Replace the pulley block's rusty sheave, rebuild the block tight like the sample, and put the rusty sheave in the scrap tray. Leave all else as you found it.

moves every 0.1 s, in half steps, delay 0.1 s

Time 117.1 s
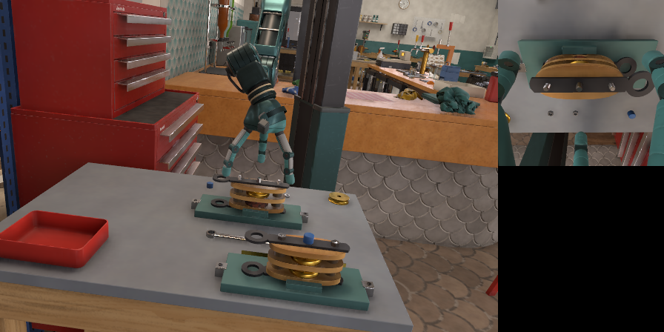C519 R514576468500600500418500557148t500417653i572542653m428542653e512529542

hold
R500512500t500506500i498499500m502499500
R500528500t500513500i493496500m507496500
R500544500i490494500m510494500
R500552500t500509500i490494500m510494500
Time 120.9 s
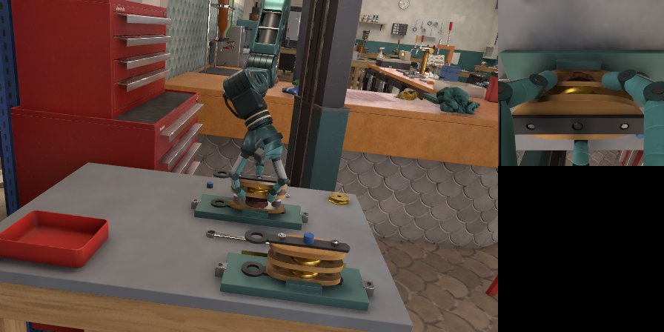C519 R513588467500600502418499557065t500461651i531518651m459524652e512528540

R502446502t499512497i471496490m539480485
R502456502t499511497i471497490m539480485
R505470507t499511497i471497490m539480484
R508484517t499511497i471498490m539480484
R513492529t499510497i471498490m539480484
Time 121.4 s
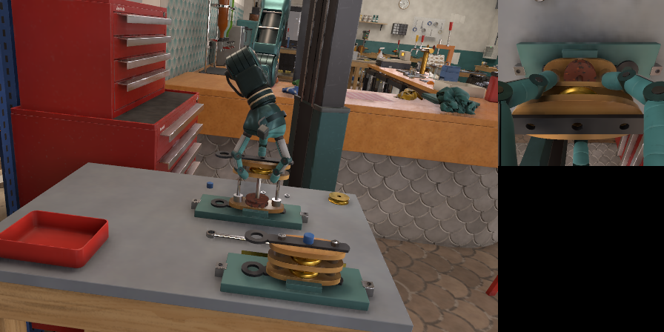C519 R514577468500600502418499557065t500461651i531518651m459524652e512529541

R519494542t499510497i471499490m539481484
R525496556t499510497i471500490m539481484
R530500565t499510497i471500490m539481484
R532506571t499510497i472500490m539481484
R533512573t499510498i472500491m539481484
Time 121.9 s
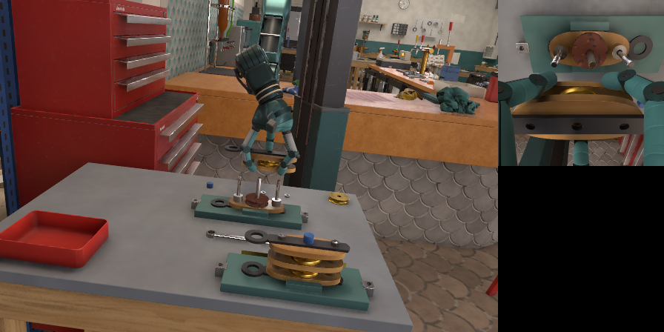C519 R519577479500600502418499557065t500461651i531518651m459524652e515535551

R532520571t499510498i472500491m539481484
R529528561t499510498i472500491m539481484
R524534552t499510498i472500491m539481484
R517540538t499510497i472500491m539481484
R511546525t499510497i472500491m539481484
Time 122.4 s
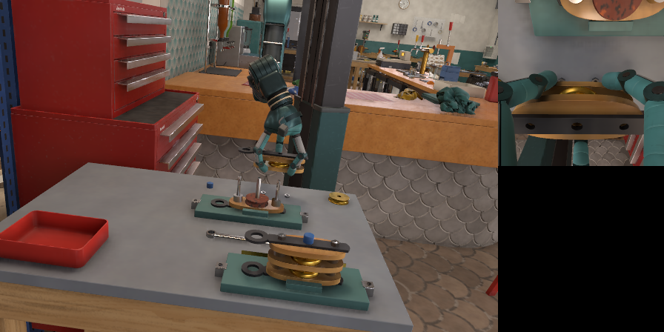C519 R527583496500600502418499557065t500460651i531518651m459524652e519543568

R506552513t499510497i472500491m539482484
R503556506t499510498i472500491m540482484
R500550502t499509498i472500491m540482484
R500538500t499509498i472500491m540482484
R500526500t499510498i473499492m540482484
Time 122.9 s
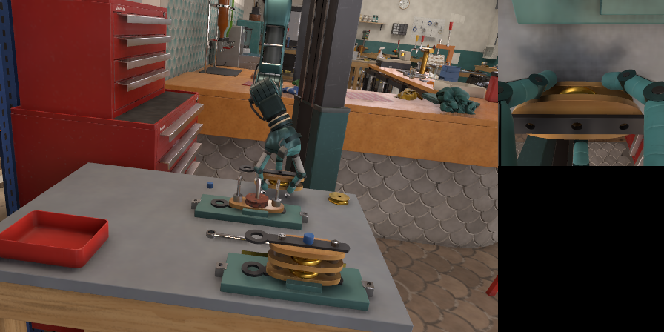C519 R529598500500600503418499557065t500460651i531518651m459524652e520544574

R500516500t499510498i473499492m540482484
R500506500t499510497i473499491m540482483
R500500502t499510497i472499491m540482483
Rt499510497i472499491m540482483
Rt499509498i472499491m540482484
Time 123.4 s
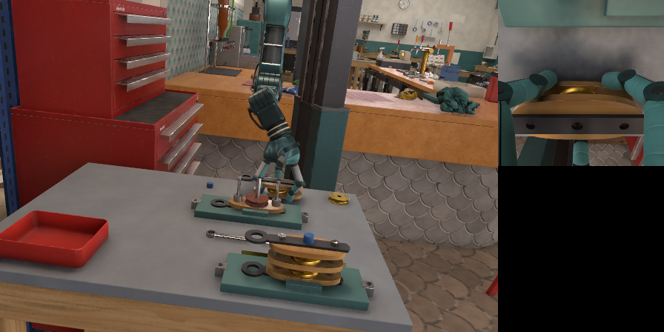C519 R529603500500600502418499557065t500460651i531518651m459524652e520544574

R500500500t499507498i480495494m531486490
R500498500t500502499i493500498m511495498
R500496500t500499500i501500500m499500500
R500496500t500499500i501501500
R500496500t500498500i501501500m499500500
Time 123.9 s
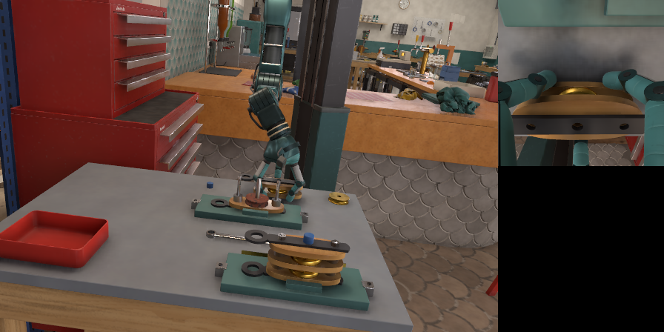C519 R529603500500600502418499557068t500460651i532519651m457525652e520544574

Rt500497500i502501500m499500500
Rt500493500i507504500m497502500
Rt500488501i515509501m492505500
Rm493504500
Ri509505501m497502500
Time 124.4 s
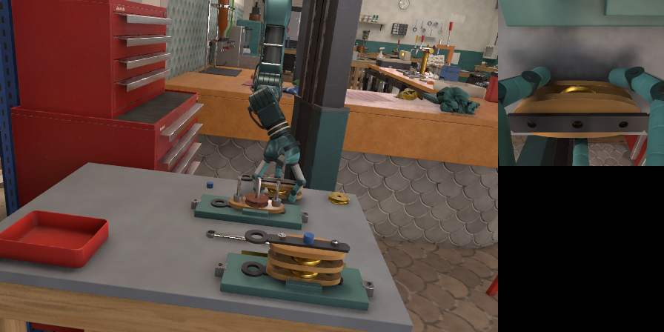C519 R529602500500600502418499557086t500450652i542524652m451528653e520544574

R500498500m501499500
R500486502m503498500
R500470500498500500500m503498500
R500454500
R500446502498500500500
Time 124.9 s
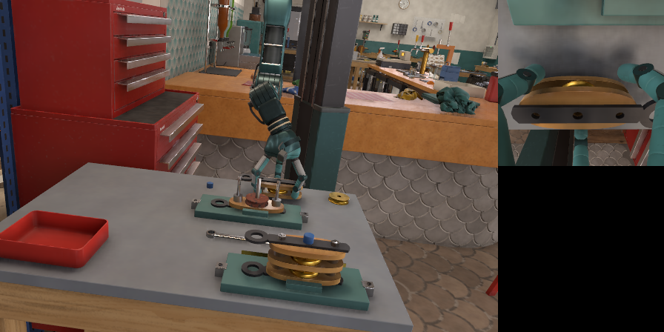C519 R529598500500600502418499557093t500446652i547527652m452528652e520544574

R500454500498500500500
R500466500498500500500
R500482500
R500494500
hold
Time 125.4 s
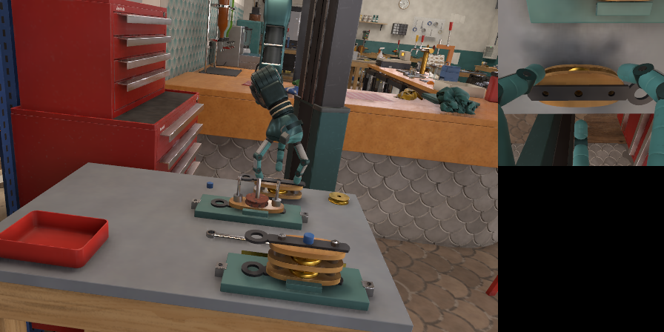C519 R529589500500600500418500557092t500446652i547527652m452527653e520544574

hold
R495482493t500506500i495497500m505497500
R490464481t500511500i490494500m510494500
R482452464t500504500i494497500m505497500
R474452447t500513498i483490497m517490497
R466462431t500503500i498499500m502499500
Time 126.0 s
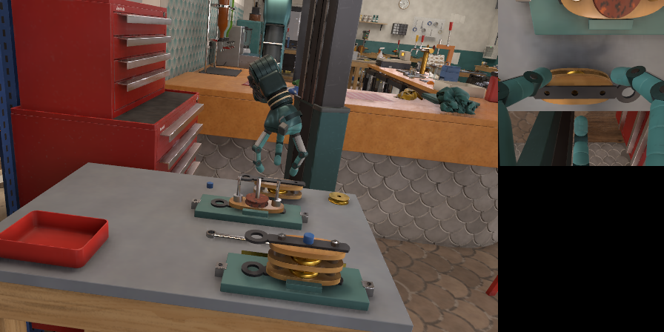C519 R525580493500600500418500557073t500454652i539522652m461523652e518542565

R463476422t500507499i493496499m508496499
R461488420t500497501i504502501m496502501
R461496426
R471500441t500497501
R479500458
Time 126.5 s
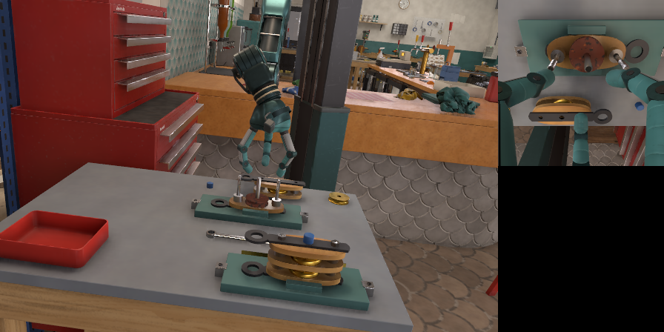C519 R516577474500600501418500557068t500457652i536521652m464521652e514534549

R490500479
hold
R500500500
hold
R500502500
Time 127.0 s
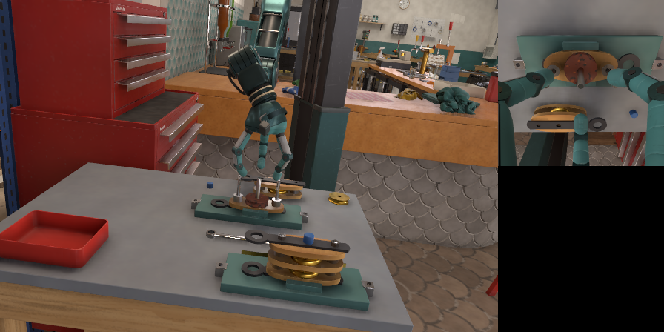C519 R514577470500600500418500557069t500456653i537521652m463522652e512531544

R500514500
R500528502
R502546502
R502556500
R500556500
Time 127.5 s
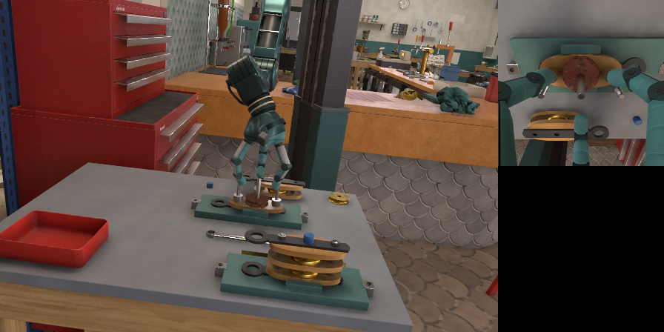C519 R514584470500600500418500557069t500456653i537521652m463522652e512531545

R500546500
R500536500
R500526500
R500514500
hold
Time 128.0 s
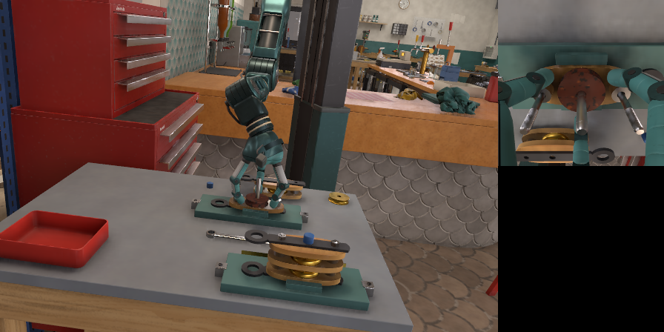C519 R514594470500600500418500557069t500456653i537521652m463522652e513531545

hold
Rt500503500i498499500m502499500
Rt500505500i496498500m504498500
Rt500505500
Rt500505500i496498500m504498500
Rt500505500i496498500m504498500
Rt500505500m504498500
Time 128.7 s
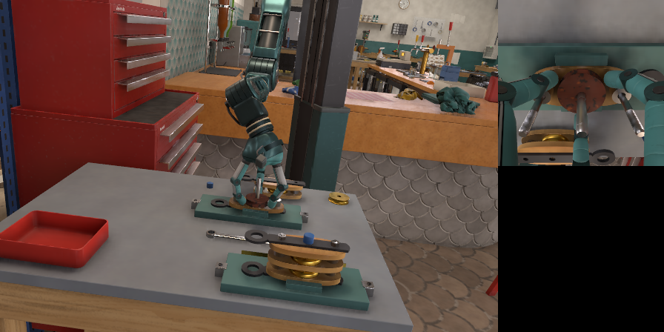C519 R514595470500600500418500557059t500462653i533519652m467519652e513531545

Rt500505500i496498500m504498500
Rt500505500m504498500
Rt500500499i501500500m504498500
Rt500508497i491495497m509495497
Rt500517494i480489492m519489492
Rt500524491i472484487m527485487
hold
Rt500521492
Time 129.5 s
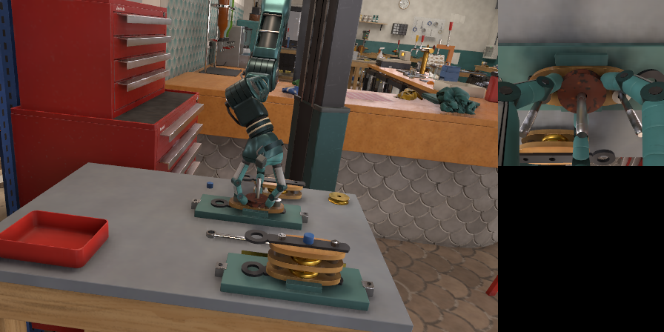C519 R514595470500600500418500557049t500468652i529517652m471517652e513531545

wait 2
R500482500
R500462500
R500446500
R500440502
R500440500
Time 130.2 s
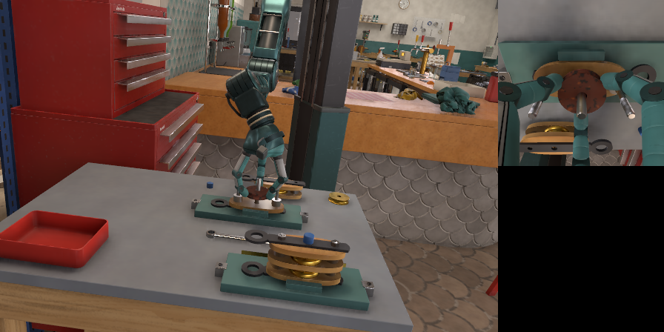C519 R514588470500600500418500557049t500468652i529517652m471516652e513531545

R502446502
R515460504500498500500
R529474509500494500500
R552486514500490500500
R575490520502488500500
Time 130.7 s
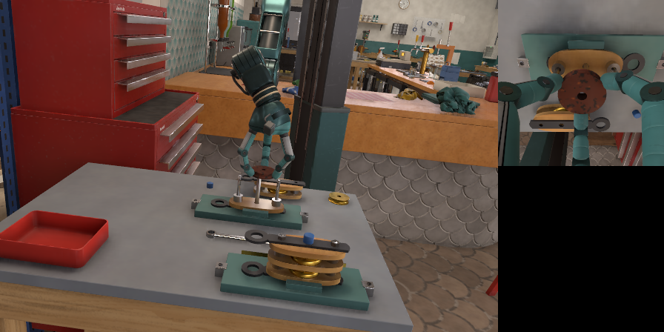C519 R517576471500600500417500555049t500468652i529517652m471516652e514531545

R591494524500486500500
R600498525500484500500
R602506526500484500500
R600514525500484498500
R587528522500484498500
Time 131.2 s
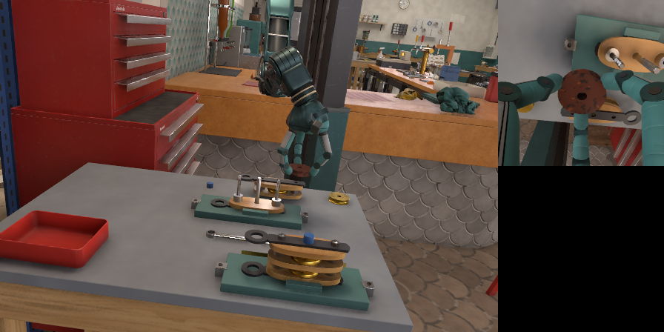C519 R544576478499600500410499543049t500468652i529517652m471516652e525535550

R571544520500486498500
R552564516500486500500
R539576510500486500500
R529578507500486498500
R523572505500488498500
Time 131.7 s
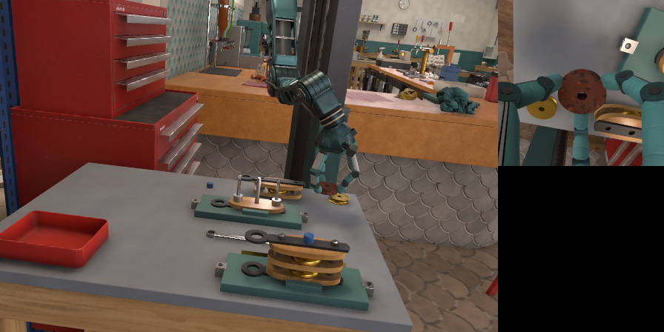C519 R558590482499600500405499531049t500468652i529517652m471516652e530536552

R510556503
R504536502
R500516502
R500504502
Rm527486487
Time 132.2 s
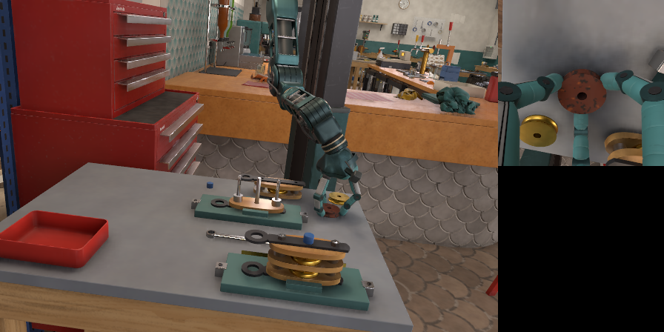C519 R562603483500600500403500526049t500468652i529517652m471516652e531535551

hold
R500500500t500516494i480488492m521489491
R500498500t500505498i493496498m507496498
Rt500499500i501500500m499500500
R500496500t500499500
Rt500499500i501501500m499501500
Rt500498500i501501500m499501500
Rt500493500i505503500m495503500
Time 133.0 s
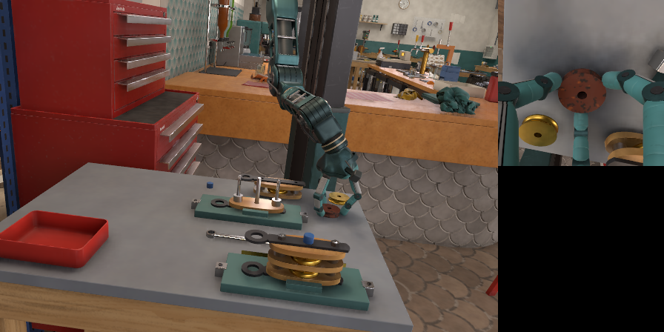C519 R562602483500600500404500526054t500466652i531518652m469518652e531535551

Rt500491500i508504500m493504500
Ri506503500
Ri503501500
R500496500
R500484500
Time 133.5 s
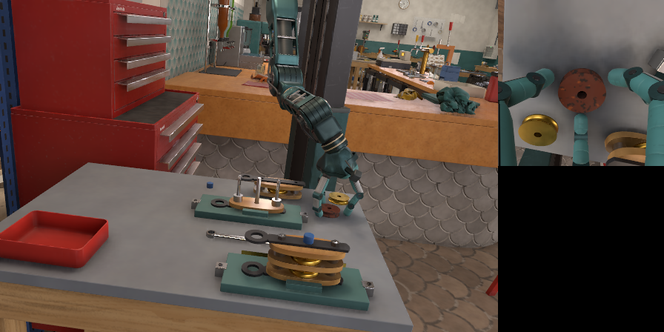C519 R562602483500600500404500526070t500457652i538522652m463522652e531535551

R500470504
R506464513500496500500
R513468525500492500500
R523478544500488500500
R531488561500486500500
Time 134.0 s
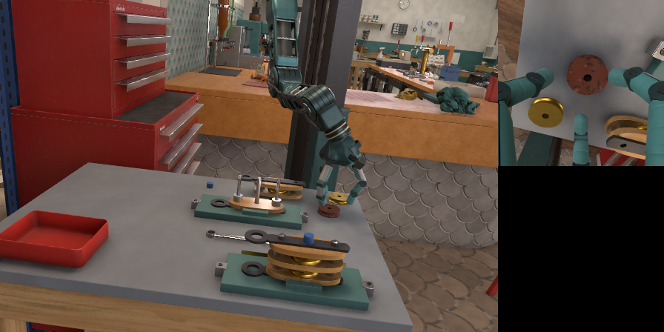C519 R564595488500600500402500521070t500457652i538522652m462522652e531537556

R538498570500484500500
R539506572502484500500
R529512557502488500500
R518514536500492500500
R510510517
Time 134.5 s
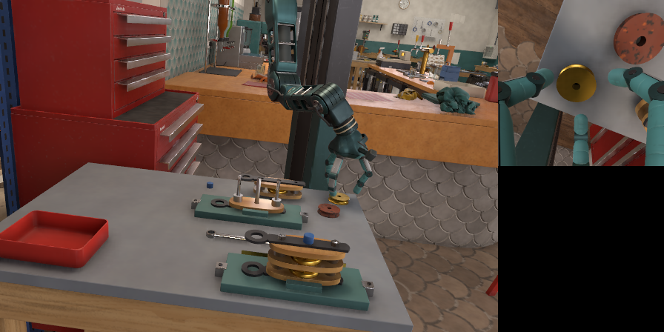C519 R572596503500600500401500510070t500457652i538522652m462522652e531541566

hold
hold
hold
R498514498
R498526498
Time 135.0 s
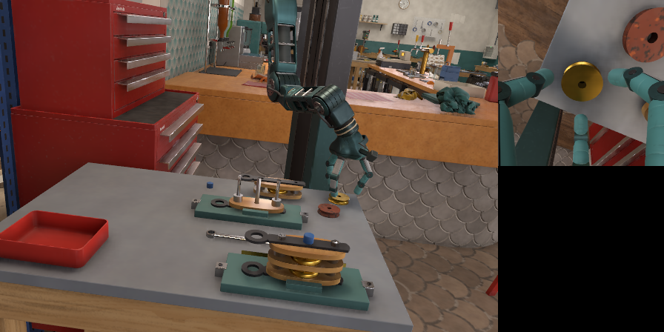C519 R573597504500600500400500509070t500457652i538522652m462522652e531542567

R498530500
R498526500
R498516500
hold
hold
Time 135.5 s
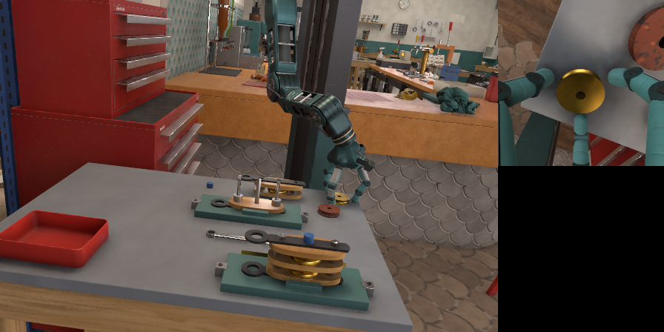C519 R572603504500600500400500509070t500457652i538522652m462522652e531542567

Rt500502500i498499500m502499500
Rt500505500i496498500m504498500
hold
Rt500505500i496498500m504498500
Rt500505500i496498500m504498500
Rt500505500i496498500m504498500
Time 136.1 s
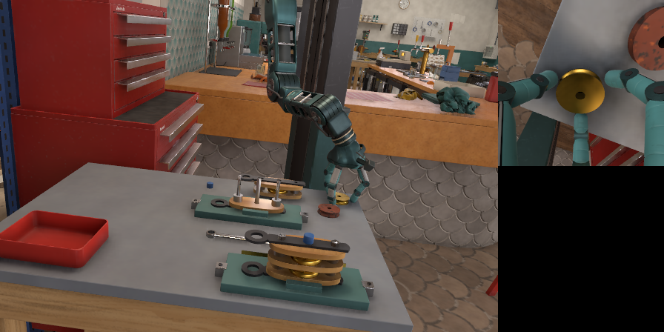C519 R572603504500600500400500509060t500463652i533519652m466520652e531542567

Rt500505500i496498500m504498500
Rt500499500i497498500m504498500
Rt500499500i496498500m504498500
Ri501500500m504498500
Rt500501500i499500500m501500500
Rt500510497i489494496m511494496
Rt500518494i478488491m520488491
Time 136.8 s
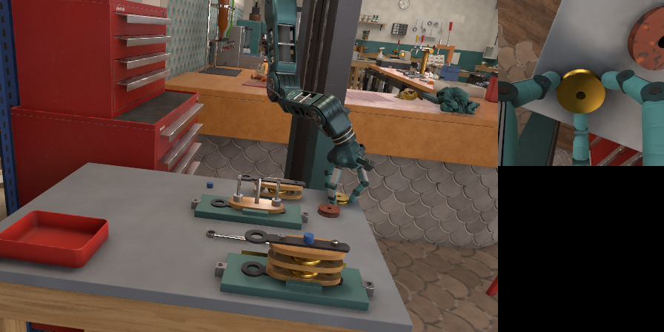C519 R572603504500600500400500509054t500464653i531518652m470517652e531542567

Rt500523491i473484487m527484487
Rt500521492
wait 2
R500480500
R496460498
R487438489500506500500
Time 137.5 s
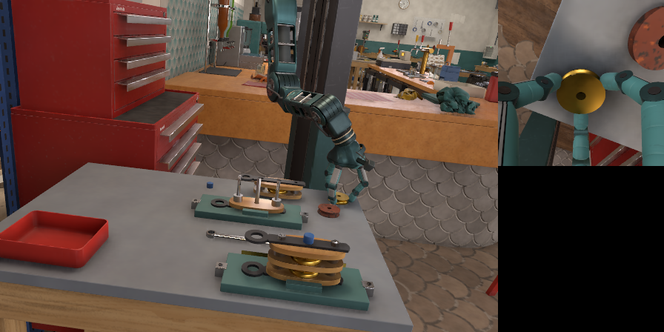C519 R572602504500600500400500509049t500467652i529517652m472516651e531542567

R476422485500514500500
R465416480500518500500
R457422479502518500500
R444434468502518500500
R429448458500518502500
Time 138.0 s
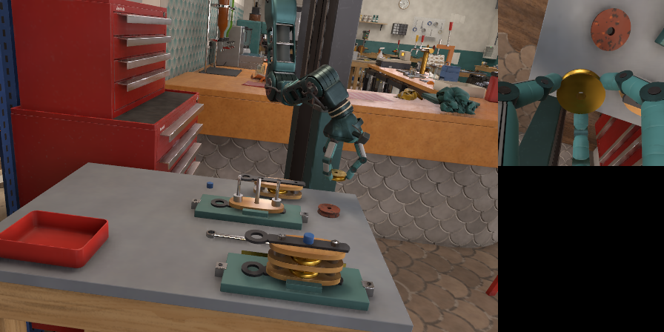C519 R565583500500600500402500520049t500467652i529517652m472516651e530541565

R416466451500520502500
R409480448500520500500
R405490449500520500500
R405494447500520500500
R405498447500520502500
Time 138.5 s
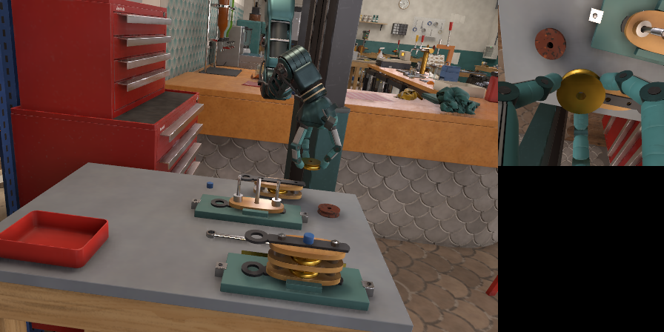C519 R543575487501600500407500538049t500467652i529517652m472516651e524538556

R407500446498520502500
R414504452498520502500
R422506457498518500500
R440508467500512500500
R459506477500508500500
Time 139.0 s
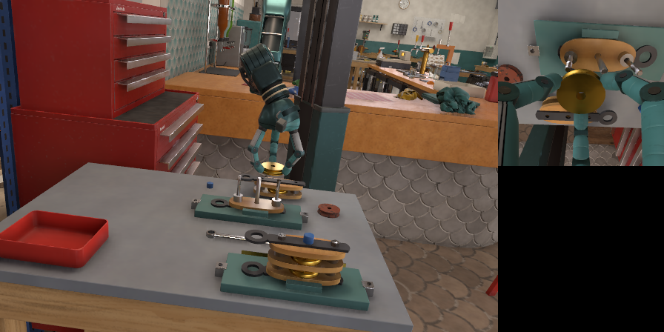C519 R518576472501600500416500555049t500467652i529517652m472516651e513531545

R481502490
R496500498498502502500
hold
R502498502
hold
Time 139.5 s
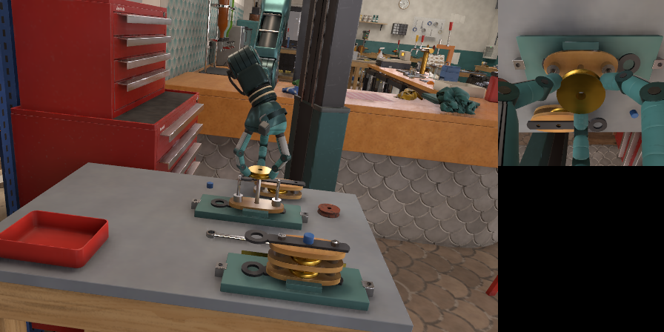C519 R514577470500600500418500557049t500467652i529517652m472516651e512531544

hold
R500500500
R500502500
R500504500
R500506500
R500508500
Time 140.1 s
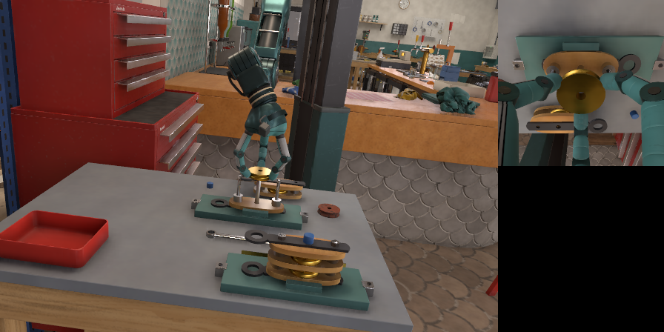C519 R514578470500600500418500557049t500467652i529517652m472516651e512531544

R500508500
R500508500
R500508500
R500506502m525486488
hold
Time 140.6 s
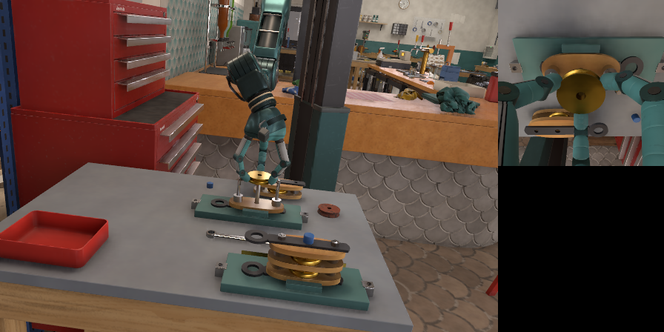C519 R514581470500600500418500557049t500467652i529517652m472516651e512531545

hold
R500498500
hold
R500504500
R500516500
R500528500
R500536502
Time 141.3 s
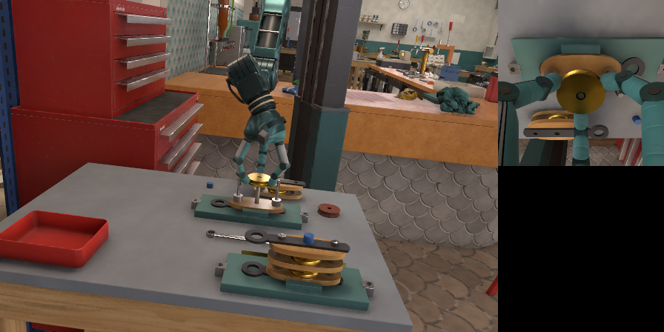C519 R514582470500600500418500557049t500467652i529517652m472516651e512531545

R500538500
R500538500
R500532500
R500524502i473486487m526487488
R500514502i473486487m526487488
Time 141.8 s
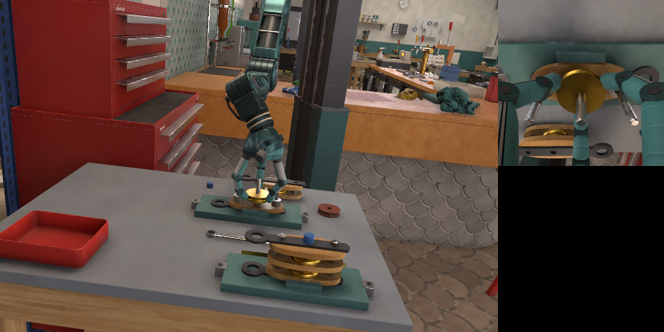C519 R514593470500600500418500557049t500467652i529517652m472516651e513531545

Ri473486487m526487488
R500500500i473486487m526487488
Ri473486487m526487488
Ri473486487m526487488
Rt500511497i486493495m514493495
Rt500501500i499500500m501500500
R500496500t500499500i501500500m499500500
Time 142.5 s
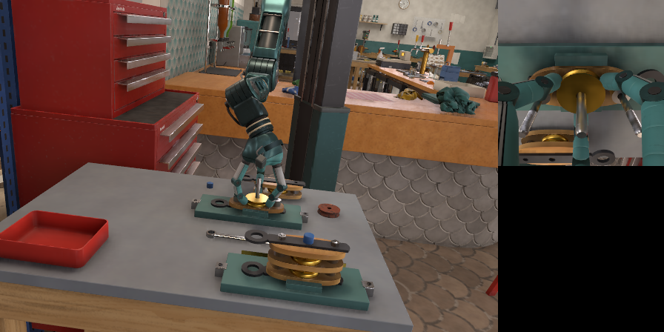C519 R514595470500600500418500557050t500467652i529517652m472516652e513531545

R500496500t500498500i501501500m499501500
R500496500i501501500m499501500
Rt500498500i502501500m498501500
Rt500493500i506504500m493504500
hold
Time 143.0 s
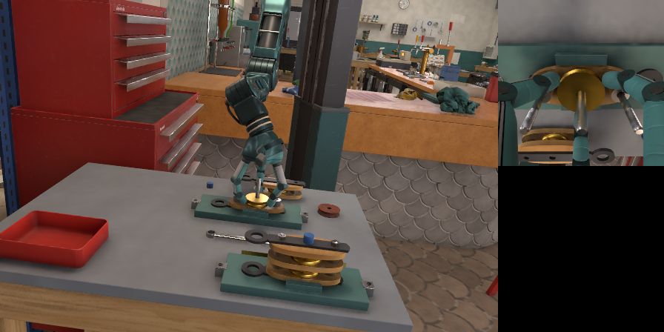C519 R514594470500600500418500557056t500464652i532518652m469518652e513531545

hold
Rt500498500
R500490500t500499500
R500474500
R500452502
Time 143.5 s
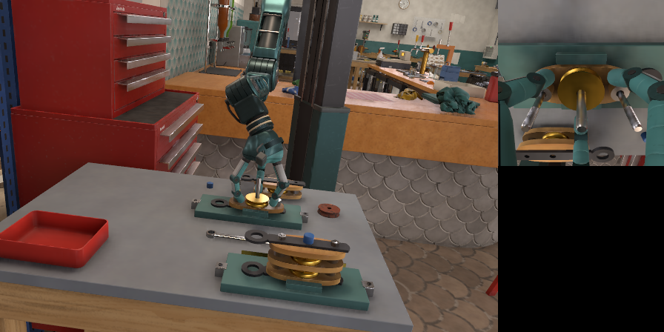C519 R514593470500600500418500557069t500457652i537521652m463522652e513531545

R500434502
R500434500
R500446500
R500466500
hold
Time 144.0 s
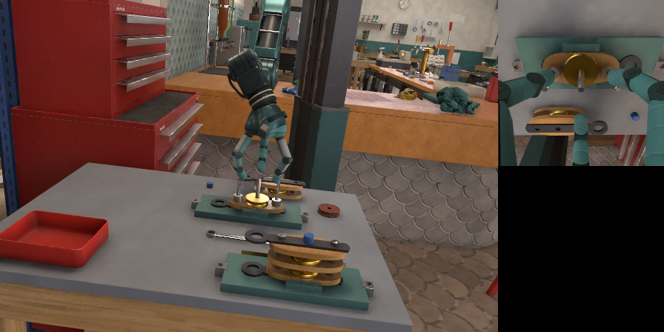C519 R514578470500600500418500557069t500457652i537521652m463522652e512531545

R500498500
hold
hold
R508500517t500494500i505503500m495503500
R519500538t500488500i510506500m490506500
R529500561i510506500
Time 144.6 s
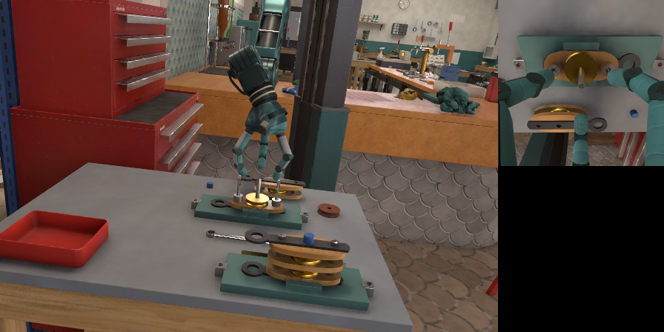C519 R515577471500600500418500557071t500456652i538522652m462522652e513531545

R535500576m493504500
R538506584t500497500i503502500
R538516582
R535534573
R529548561
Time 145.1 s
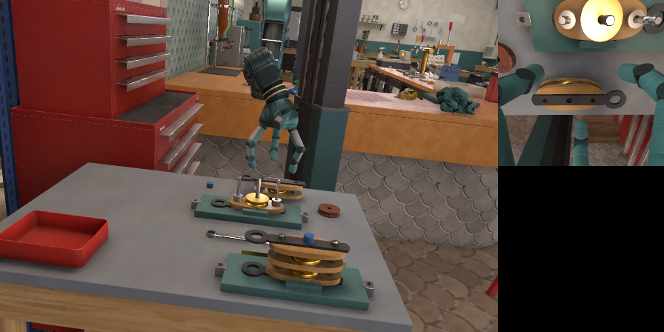C519 R524578491500600499418500557093t500445652i547527652m453527652e518541563

R521548544
R513538527
R505522511
hold
hold
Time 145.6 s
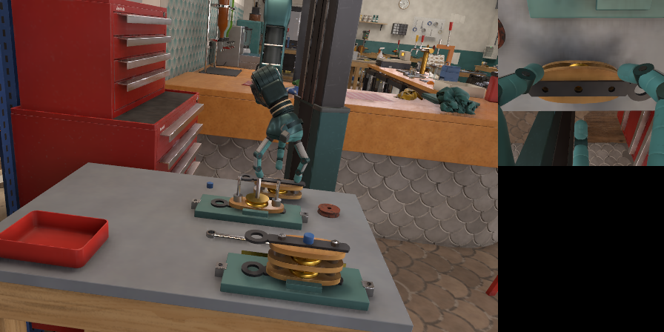C519 R529588501500600500418500557093t500445652i547527652m452527652e520544575

R500500500
R500502502
R502518502
R504536502
R502548502
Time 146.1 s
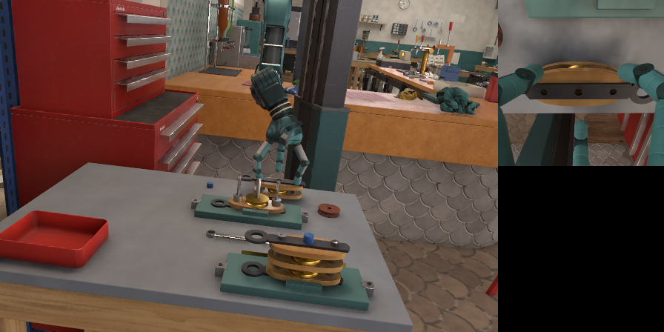C519 R529591501500600500418500557093t500445652i547527652m452527652e520544576

R502550500
R500544500
R500536500
R500520500
R500506500
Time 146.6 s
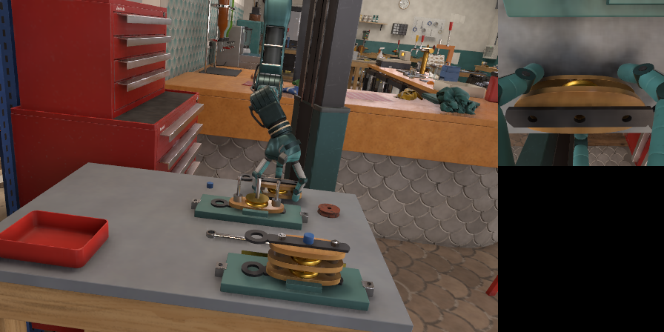C519 R529603501500600500418500557093t500445652i547527652m452527652e520545577

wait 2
R498500500t500506500i495497500m505497500
hold
R498500498
Rt500501500i496497500m504497500
R500500496t500499500i496498500m504498500
